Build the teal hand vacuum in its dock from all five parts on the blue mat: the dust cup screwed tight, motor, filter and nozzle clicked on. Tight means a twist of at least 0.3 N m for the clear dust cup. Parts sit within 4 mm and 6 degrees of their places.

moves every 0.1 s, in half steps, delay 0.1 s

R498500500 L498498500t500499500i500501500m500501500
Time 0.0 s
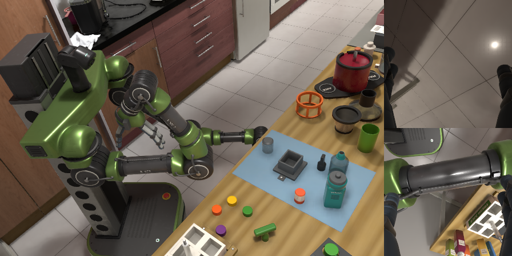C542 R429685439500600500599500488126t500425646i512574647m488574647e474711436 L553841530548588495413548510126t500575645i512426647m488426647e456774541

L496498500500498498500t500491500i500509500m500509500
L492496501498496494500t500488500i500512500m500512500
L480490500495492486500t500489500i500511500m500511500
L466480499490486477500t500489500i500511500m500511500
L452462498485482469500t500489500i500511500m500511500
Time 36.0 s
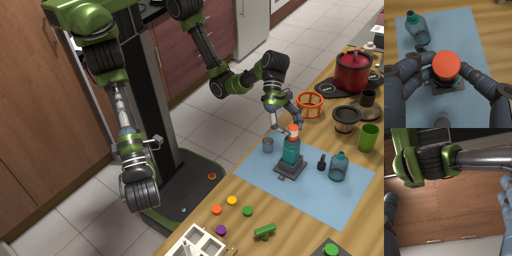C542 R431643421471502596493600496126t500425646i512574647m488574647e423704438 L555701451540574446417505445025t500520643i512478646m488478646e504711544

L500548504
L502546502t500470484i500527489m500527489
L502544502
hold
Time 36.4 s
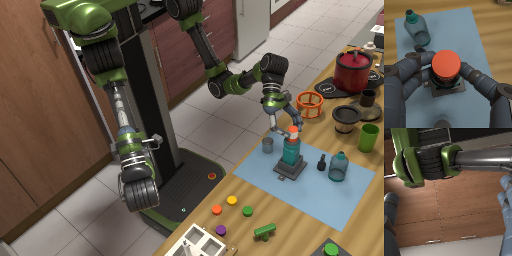C542 R430643421471502596493600496126t500425646i512574647m488574647e423704438 L555703451541573445417505445024t500519643i512478646m488478646e503711545

hold
L500528504
L500518504
L500508504
L500502504
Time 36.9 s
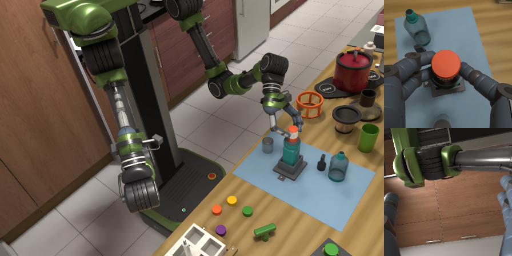C542 R431643421471502596493600496126t500425646i512574647m488574647e423704438 L555702451540574446417505445024t500519643i512478646m488478646e503711545

L500500504
hold
hold
hold
Lt500477490i500521493m500521493
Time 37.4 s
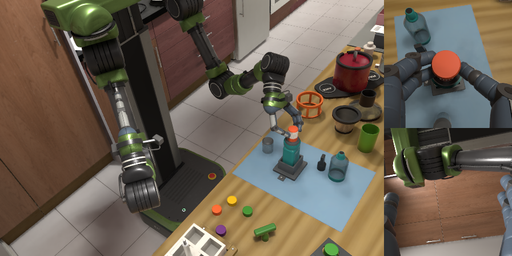C542 R431643421471502596493600496126t500425646i512574647m488574647e423704438 L555702451540575447417505445026t500521643i512477646m488477646e503711544

L500500504t500492497i500507498m500507498
Lt500501500i500499500m500499500
L500498504t500502500i500498500m500498500
L500486504t500502500i500497500m500497500
L497470506500498500500t500503500i500496500m500496500
L484450521504488504500t500514501i500487500m500487500
L465444543509474509500t500523501i500484500m500484500
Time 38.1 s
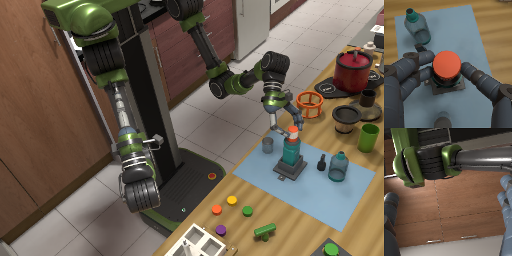C542 R431643421471502596492600496126t500425646i512574647m488574647e423704438 L555700452540575447417505445034t500524643i512473646m488474646e504710543

L446462569513454517500t500517501m500486500
L431494588518440523500t500509501
L428532592518430527500
L431562590518428529500
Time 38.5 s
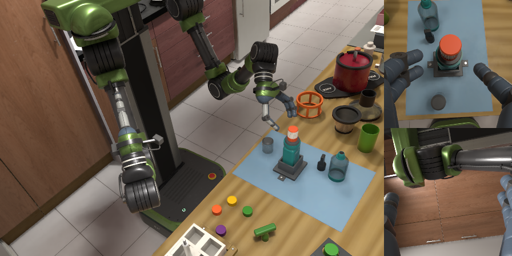C542 R431643421471502596493600496126t500425646i512574647m488574647e423704438 L547695462544582463432503427067t500543645i512459646m488459646e499713544

L444590575514432529500
L457608558510440527500
L471618541508450523500
L480618526506460520500
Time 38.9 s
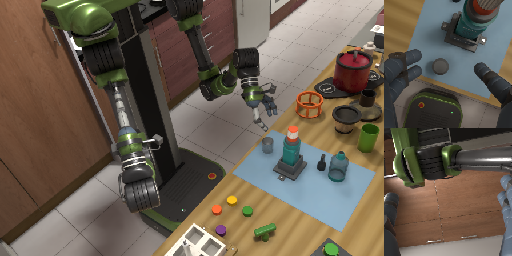C542 R431643421471502596493600496126t500425646i512574647m488574647e423704438 L538709474539591485463501407068t500543645i512459646m488458646e489718554

L489598515503470514500
L495574508501480510500
L499542506
hold
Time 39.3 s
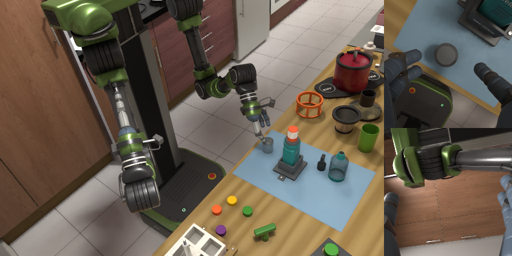C542 R431643421471502596493600496126t500425646i512574647m488574647e423704438 L536725476534594493479500402068t500543645i512459646m488458646e485721560

L500506502500498500500
hold
hold
hold
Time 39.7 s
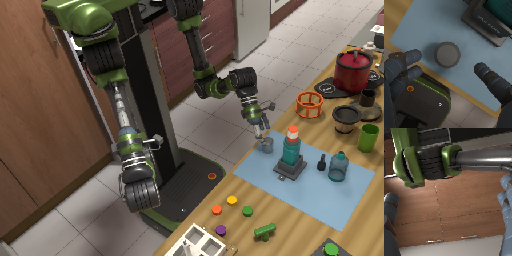C542 R431643421471502596493600496126t500425646i512574647m488574647e423704438 L536726476533594494480500402068t500543645i512459646m488458646e485721560

L502508502t500495500i500505500m500505500
L504520502
L512538501t500495500i500505500m500505500
L516552501t500499500i500501500m500501500
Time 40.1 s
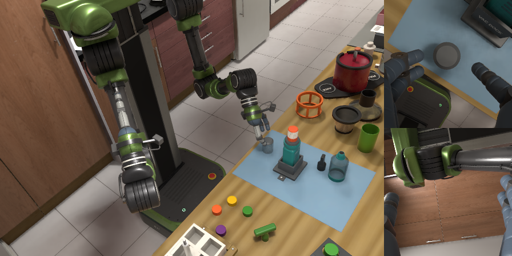C542 R431643421471502596493600496126t500425646i512574647m488574647e423704438 L537729476533594494480501402059t500539645i512463646m488462646e484721561

L516552501498500500500t500491499i500507500m500507500
L510544501t500497500i500502500m500503500
L504526502t500491499i500507499m500507499
Lt500502500i500499500m500499500
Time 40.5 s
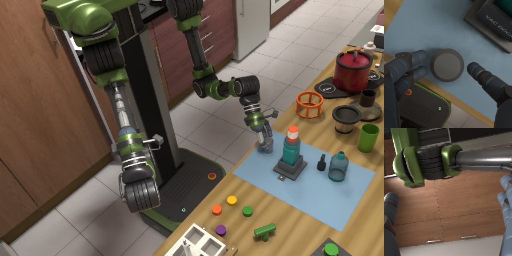C542 R431643421471502596492600496126t500425646i512574647m488574647e423704438 L539737476533594493480500402050t500533645i512467646m488467646e483722564

Lm500499500
hold
hold
hold
L500500502t500492500i500508500m500508500
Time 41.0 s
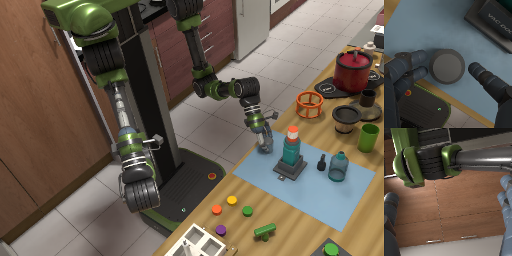C542 R431643421471502596493600496126t500425646i512574647m488574647e423704438 L539737476533594493480500402053t500535645i512466646m488466646e483722564

L500502502t500489500i500512500m500512500
Lt500489500i500512500
L498498502t500489500i500512500m500512500
L498486502t500498499i500502499m500501499
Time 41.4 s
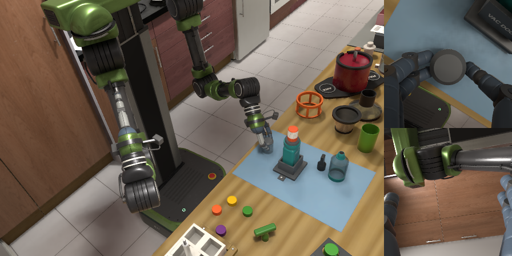C542 R431643421471502596493600496126t500425646i512574647m488574647e423704438 L539737476533594493480500402036t500528646i512474647m488475647e483722564

L498470502t500492497i500505498m500504498
L500442502t500486495i500510496m500508497
L500416502t500485495i500511496m500510497
L500396502t500485496i500513497m500512497
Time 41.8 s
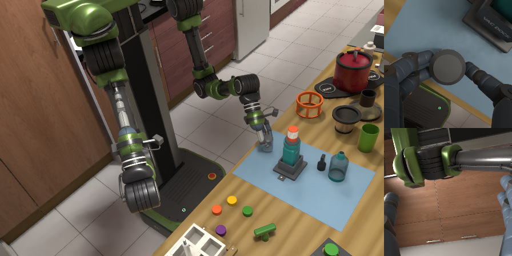C542 R431643421471502596492600496126t500425646i512574647m488574647e423704438 L539730476533594493480500402035t500526645i512474646m488475646e485721561

L500384502t500486496
L502380500
L504378498502500500500
L505376494
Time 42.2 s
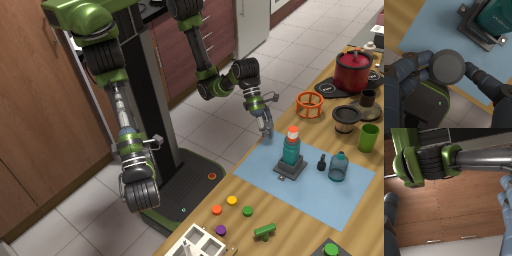C542 R431643421471502596493600496126t500425646i512574647m488574647e423704438 L539712475533594493480500402035t500526645i512474647m488475646e491717551

L509374489
L514372479
L523376466
L537394443
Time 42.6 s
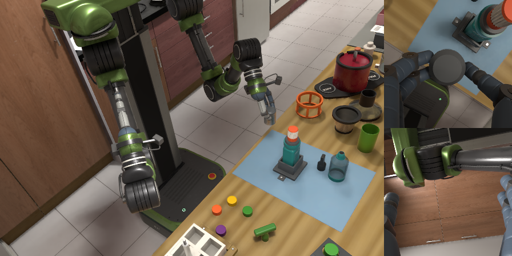C542 R431643421471502596493600496126t500425646i512574647m488574647e423704438 L541692472533594494480501402035t500526645i512474647m488475646e499709537

L553416419502500500500
L562450404
L564476402
L554498421
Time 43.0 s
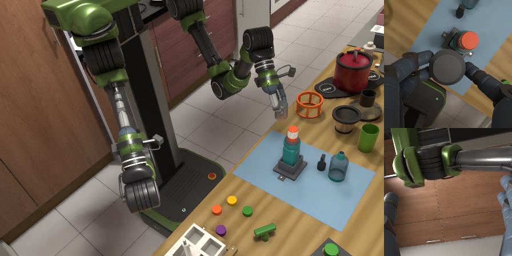C542 R431643421471502596493600496126t500425646i512574647m488574647e423704438 L550682458533594495480502402035t500526645i512474647m488475646e507696524

L537508445
L522510470
hold
hold
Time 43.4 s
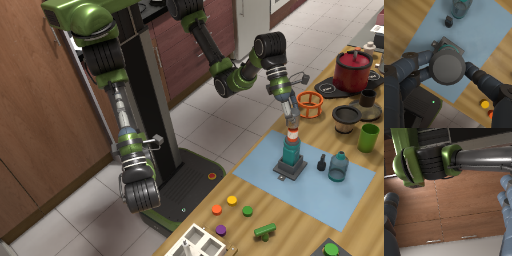C542 R431643421471502596493600496126t500425646i512574647m488574647e423704438 L555683451533594495480502402035t500526645i512474647m488475646e509693522

hold
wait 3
L500508502500500502500
L500518504
L500528504
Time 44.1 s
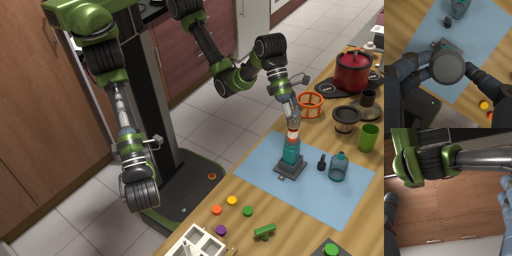C542 R431643421471502596493600496126t500425646i512574647m488574647e423704438 L555684450533594495480502402035t500526645i512474647m488475646e509693522

L500534504
L500542502
L500548502500500500500
L500552504
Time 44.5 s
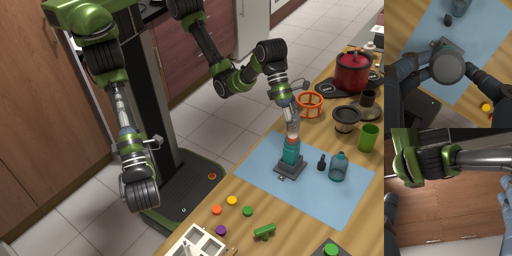C542 R431643421471502596493600496126t500425646i512574647m488574647e423704438 L555690451533594495480502402035t500526645i512474647m488475646e508697525

L500550504
L500542504
L498534502
L498520502
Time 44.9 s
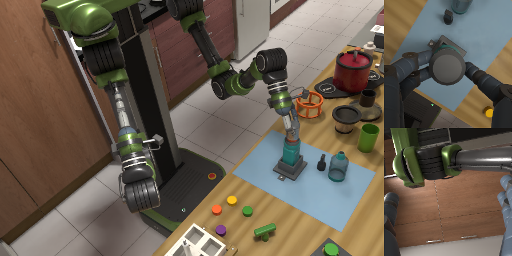C542 R431643421471502596493600496126t500425646i512574647m488574647e423704438 L556697451533594495480502402035t500526645i512474647m488475646e506700528

hold
hold
hold
Lt500490498i500510497m500509498
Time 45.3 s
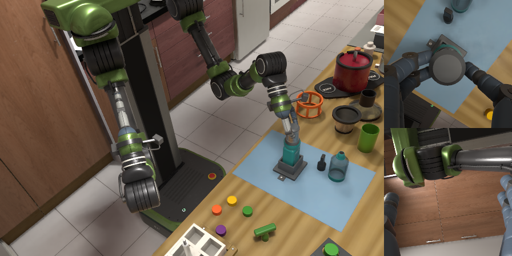C542 R431643421471502596493600496126t500425646i512574647m488574647e423704438 L555699451533594495480502402037t500527645i512473647m488474646e505700528

Lt500497499i500503499m500503499
L500500504t500501500i500499500m500499500
L500498504t500502500i500498500m500498500
L500486504t500503500i500497500m500497500
L504470502500502500500t500504500i500496500m500496500
L526452496498510496500t500513500i500488500m500487500
L553444487497522490500t500520501i500481500m500480500
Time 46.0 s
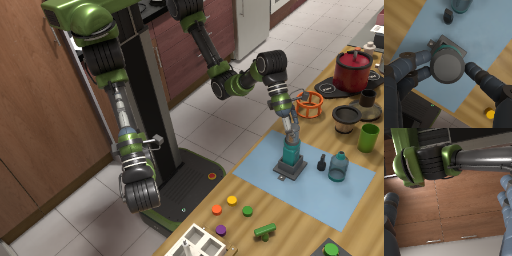C542 R431643421471502596493600496126t500425646i512574647m488574647e423704438 L556696450533594494478502402047t500533645i512468647m488469646e507699527

L590460478493540483500i500483500m500482500
L616488472490554479500
L628522469486562477500
L624548471482562475500
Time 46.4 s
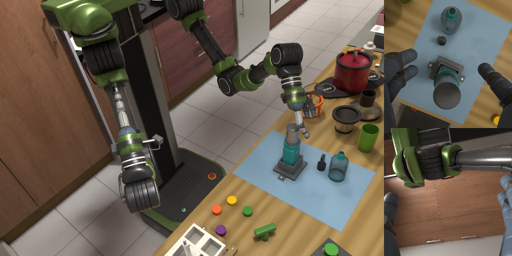C542 R431643421471502596493600496126t500425646i512574647m488574647e423704438 L572692446539590482455502411080t500549646i512452647m488452646e516693526

L602574477482558479500
L577590483482550481500
L546584492487536487500
L524568498489524491500
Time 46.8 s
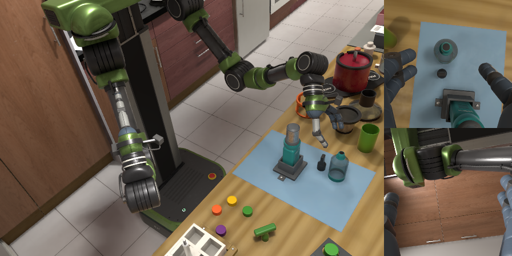C542 R431643421471502596492600496126t500425646i512574647m488574647e423704438 L587705442540584463431500427081t500550646i512452647m488452646e521694532

L508540501
hold
hold
hold
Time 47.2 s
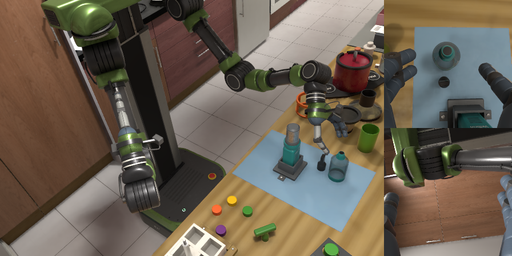C542 R431643421471502596493600496126t500425646i512574647m488574647e423704438 L588710441540582458428500431081t500550646i512452647m488452646e521695534

hold
L502512500t500496500i500504500m500505500
L506526496i500505500
L511550489t500496500m500505500
L517568483t500496500i500504500m500504500
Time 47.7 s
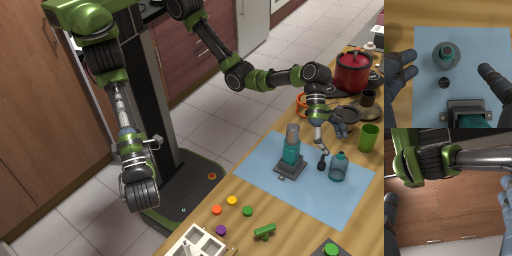C542 R431643421471502596493600496126t500425646i512574647m488574647e423704438 L588712441540582458428500431075t500547646i512455647m488455646e521695534

L520580480t500492499i500506500m500507500
L520582480t500497500i500502500m500502500
L515570487t500491499i500507499m500507500
L509554493t500502500i500499500m500498500
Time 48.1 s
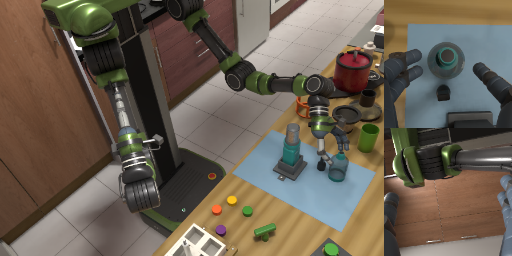C542 R431643421471502596493600496126t500425646i512574647m488574647e423704438 L592725437539582458428500431065t500541645i512459647m488460646e522694533

L504534498t500502500m500498500
L502516502500500500500
hold
hold
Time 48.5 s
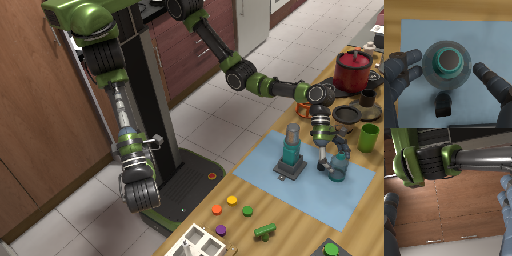C542 R431643421471502596493600496126t500425646i512574647m488574647e423704438 L593731436540582458428500431066t500542645i512459647m488459646e522694533

hold
L498500502t500496500i500504500m500504500
Lt500488500i500512500m500512500
Lt500488500m500512500
L498498502t500488500i500512500m500512500
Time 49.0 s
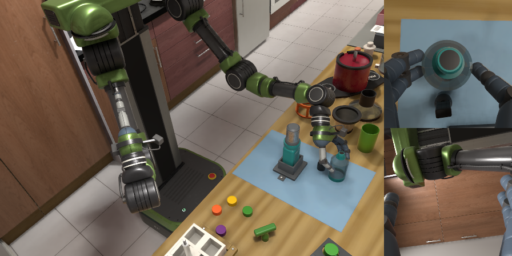C542 R431643421471502596493600496126t500425646i512574647m488574647e423704438 L593731437539582459428500431052t500535646i512466647m488466647e522694533

L498484502500498500500t500495499i500504499m500504499
L498466502500496500500t500481495i500514497m500514497
L500434502500492500500t500468488i500524493m500524493
L500404502500486500500t500465486i500528492m500528492
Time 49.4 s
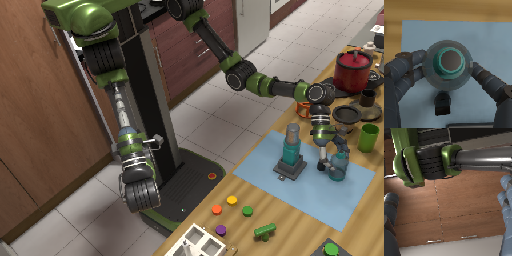C542 R431643421471502596492600496126t500425646i512574647m488574647e423704438 L593727436540582459429500430049t500533645i512466647m488466647e522694532

L498384502500484500500t500465486i500530491m500530491
L498376502500482500500
L498374502500482500500
L498374502500480500500
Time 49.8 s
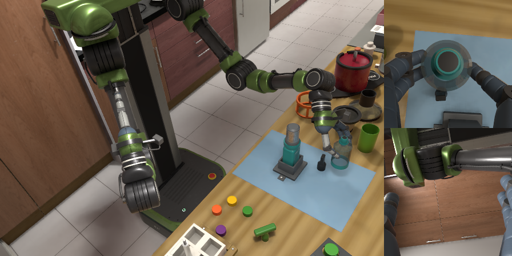C542 R431643421471502596493600496126t500425646i512574647m488574647e423704438 L593709436544582463436500424048t500532645i512466647m488466647e523691530

L498374502500480500500
L498372502500480500500
L498372502500482500500
L500372502500482500500
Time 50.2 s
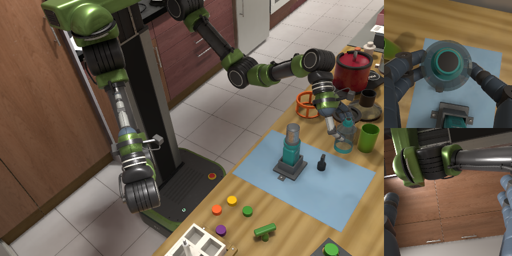C542 R431643421471502596493600496126t500425646i512574647m488574647e423704438 L592689436547582468444500417048t500532645i512466647m488466647e525685525

L498374502500482500500
L498374502500480500500
L498372502500480500500
L498372502500480500500
